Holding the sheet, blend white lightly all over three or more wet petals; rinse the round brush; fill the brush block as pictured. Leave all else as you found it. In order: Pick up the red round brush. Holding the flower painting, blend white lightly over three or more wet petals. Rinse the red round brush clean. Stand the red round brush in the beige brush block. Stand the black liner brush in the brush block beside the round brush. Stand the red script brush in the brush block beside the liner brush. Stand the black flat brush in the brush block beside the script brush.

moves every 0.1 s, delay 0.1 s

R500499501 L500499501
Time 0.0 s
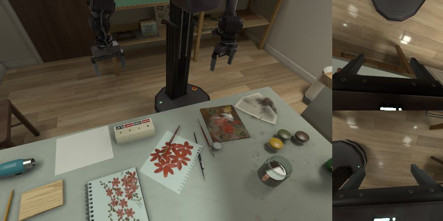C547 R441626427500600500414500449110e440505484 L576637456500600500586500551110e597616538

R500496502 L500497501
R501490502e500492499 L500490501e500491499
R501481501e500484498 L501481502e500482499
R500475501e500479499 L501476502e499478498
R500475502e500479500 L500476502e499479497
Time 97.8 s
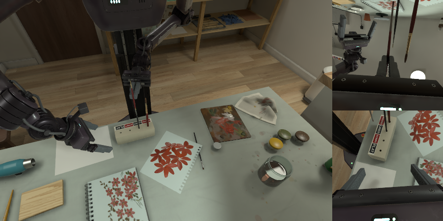C547 R447637343544583535562500421110e366554366 L471615372496504400600500496005e525586496

L490504476
L499504477
L503504482
L503508491
L501510499
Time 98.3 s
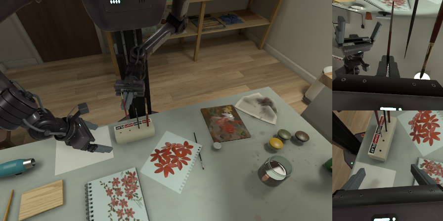C547 R447637343544583535562500421110e366554366 L467618361495502400600500495005e517592487

L500507502
hold
hold
hold
L502501501
L502502500
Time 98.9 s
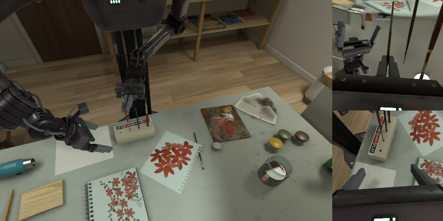C547 R447637343544583535562500421110e366554366 L467620360495502400600500495005e516593486

L501503500
L501504501
L501504501
L500504501
L500505501
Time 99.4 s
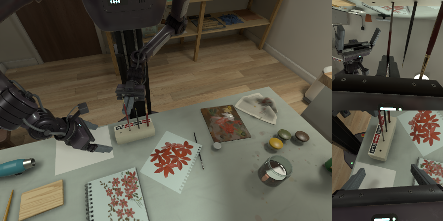C547 R447637343544583535562500421110e366554366 L468623360495502400600500495005e516593485

L501505501
L501505501
L500505502
L500505502
L501505501
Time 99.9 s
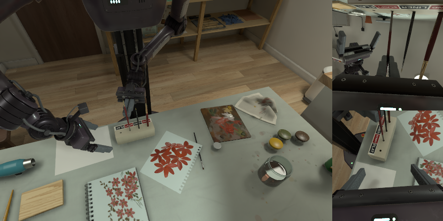C547 R447637343544583535562500421110e366554366 L467626360495502400600500495005e516593484

L501505501
L501505501
L501505501
L501505501
L500505501
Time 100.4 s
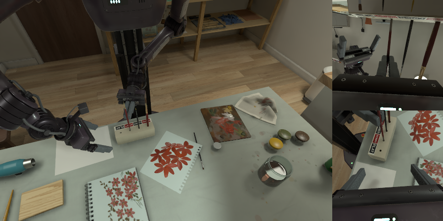C547 R447637343544583535562500421110e366554366 L468629360495502400600500495005e515594484

L500505501
L501504501
L501505501
L501505501
L501504501
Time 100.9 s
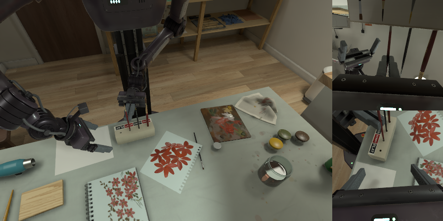C547 R447637343544583535562500421110e366554366 L468632360495502400600500495005e515594483

hold
hold
hold
L500499502500500500511
hold
hold
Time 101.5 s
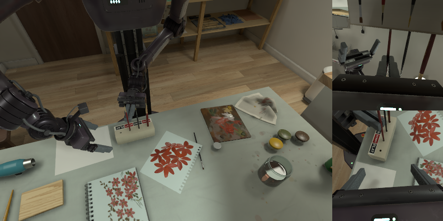C547 R447637343544583535562500421110e366554366 L467633360495502400600500495005e514594482

hold
hold
hold
L501499505
L501498513
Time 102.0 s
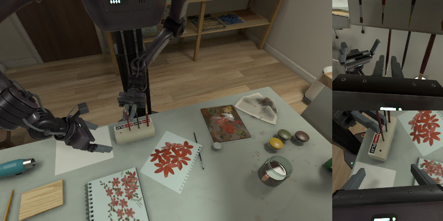C547 R447637343544583535562500421110e366554366 L468633360495502400600500495016e514594482

L503497521
L508495527501500500500
L518495527505499500500
L534496522510499500500
L547496517514499500500
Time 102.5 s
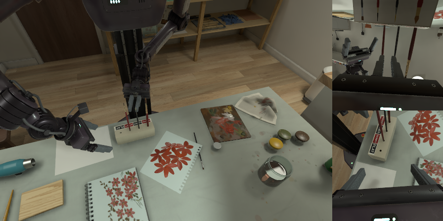C547 R447637343544583535562500421110e366554366 L473631372496508400600501496016e520589491

L551496516515498501500
L548498513515498501500
L542501505516498500500
L536505494517498500500
L530509483517498501500
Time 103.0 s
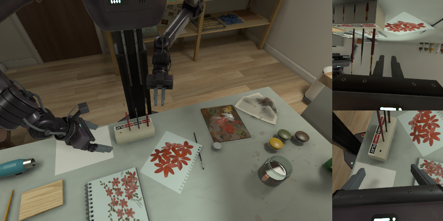C547 R448637343544583535562500421110e366554366 L499631378498538407600502499016e537579502

L526512475517498501500
L523514471518498500500
L522514471519498500500
L522514472519498501500
L522514472518498501500
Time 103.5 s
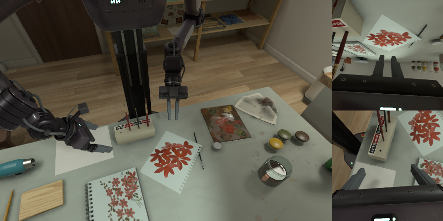C547 R447637343544583535562500421110e366554366 L512638362501567425600503504016e538588490

L522514472518498501500
L523513472519498500500
L523512473519498500500
L522512473518498501500
L521512473518499501500
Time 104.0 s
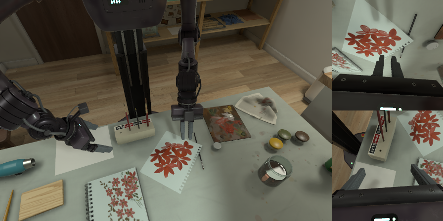C547 R447637343544583535562500421110e366553366 L525645346503588453600501508016e531600465

L521512474518499501500
L523512477517499501500
L522510484514499501500
L519508491510499501500
L514506497506500500500
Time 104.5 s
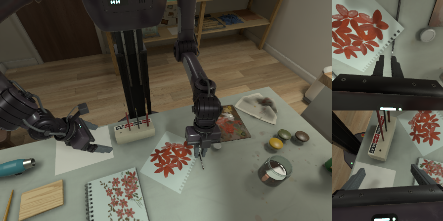C547 R447638343544583535562500421110e366553366 L537652333501598482599501510016e525601435

hold
hold
hold
hold
L502513500508500501500
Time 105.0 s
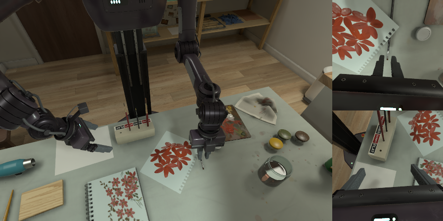C547 R447637343544583535562500421110e366553366 L539653333501599486599500510016e526600430

L502524499514500502500
L501521498510500501500
L500513501
L500507502
L500503502
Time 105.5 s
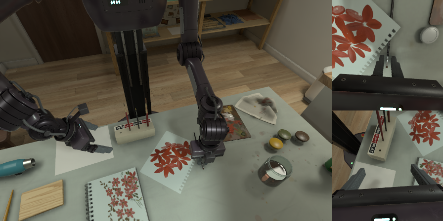C547 R447638342544583535562500421110e366553366 L539663332500600500599500510016e528597421

hold
hold
L501500501500500500484
hold
hold
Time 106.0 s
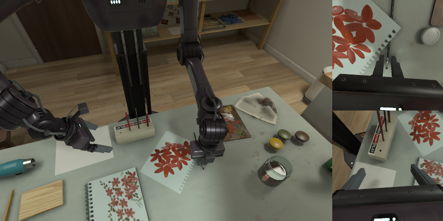C547 R447638343544583535562500421110e366553366 L539663332500600500599500510016e528597421

hold
hold
L500500501
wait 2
L506500502
L512499502
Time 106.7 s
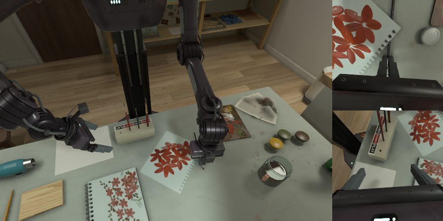C547 R447637343544583535562500421110e366553366 L539663332500600500599500510003e528597421

L516494503498500500500
L515486503496500500500
L508472504490500499500
L498460505485501499500
L486460508482501499500
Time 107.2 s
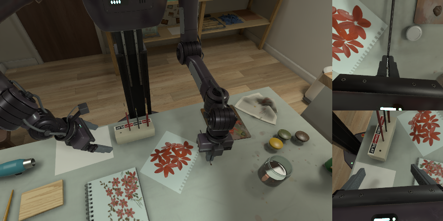C547 R448638343544583535562500421110e366553366 L545655333501599489600500510003e528599426

L478465510481501499500
L473469513481502500500
L472471514481502500500
L472473516481501500500
L473473518481501499500
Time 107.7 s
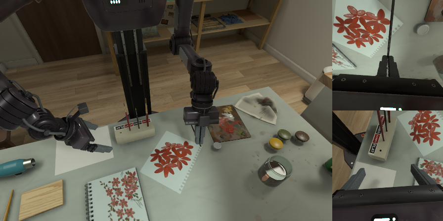C547 R447637343544583535562500421110e366553366 L532636339502589455600502507003e521602450

L472474519481502499500
L471475520481502500500
L471476522480502501500e531481541
L472477524480502500500e520480538
L472479525481502499500
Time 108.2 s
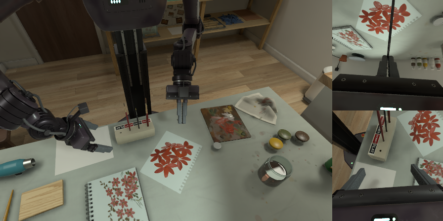C547 R448637343544583535562500421110e366553366 L516622350500567425600503503003e536596477

L472481526481502499500
L473482526481501499500
L474482527480501500500
L474484528480502500500
L473486528481502499500
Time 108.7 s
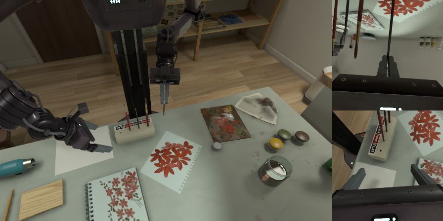C547 R447637343544583535562500421110e366553366 L501612365498536407600502499003e539584495

L471488525482501499500
L468491519484501500500
L462495509488501500500
L458497499492501500500
L455498493495501500500
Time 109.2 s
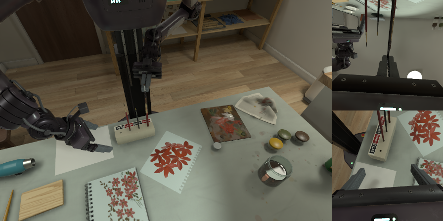C547 R447637343544583535562500421110e366553366 L482607374496509400600500496003e534581500

L455500491496501500500
L457501489496501500500
L462501487496501500500
L476502481
L490504476
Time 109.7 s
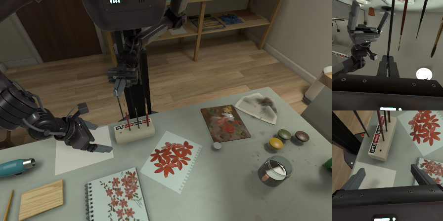C547 R447637343544583535562500421110e366553366 L459608367495501400600500495003e515588492

L499504477
L503504481
L503508490
L501510499
L501507502499500500500
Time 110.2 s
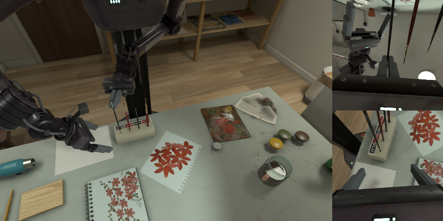C547 R447637343544583535562500421110e366553366 L458612357495501400600500495003e510593484

hold
hold
hold
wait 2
L500498502
hold
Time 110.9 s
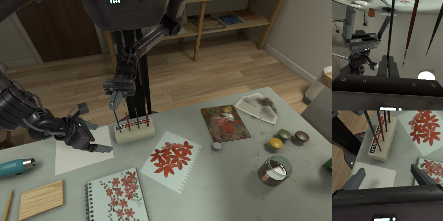C547 R447637343544583535562500421110e366553366 L458613358495500400600500495003e510593483

L500499501
hold
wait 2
L501501501
L501502501
L500503501
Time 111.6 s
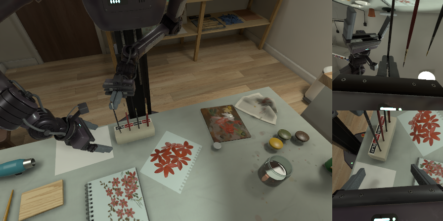C547 R447637343544583535562500421110e366553366 L458613358495500400600500495003e510593483

L500504501
L501505501
L501505501
L500505501
L500505501
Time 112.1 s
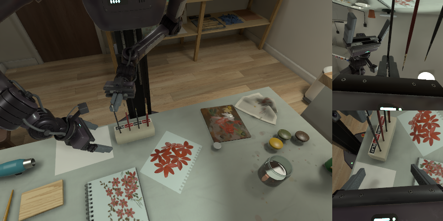C547 R447637343544583535562500421110e366553366 L458616357495500400600500495003e510593483

L501505502
L501505502
L501505501
L501505501
L501505501
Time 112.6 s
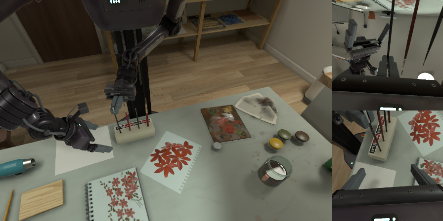C547 R447637343544583535562500421110e366553366 L458619357495500400600500495003e509593482

L500505501
L500505501
L501505501
L501505501
L500504501
